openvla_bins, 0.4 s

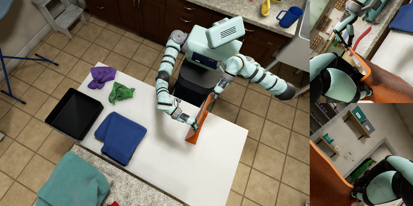R 208 129 886, 53 66 53, 60 16 -79, 0, tips 14 36 104, 19 41 105, 4 35 104. L 322 -36 948, -1 53 85, 59 -68 44, 0, tips 13 -34 104, 18 -42 105, 3 -42 106. Base. Camera 2014, 1 -37 -93

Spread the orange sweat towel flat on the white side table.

91 126 173 134 120 127 0 128 128 128 128 128 128 128 128 128 93 126 171 131 127 135 0 128 128 128 128 128 128 128 128 128 128 128 128
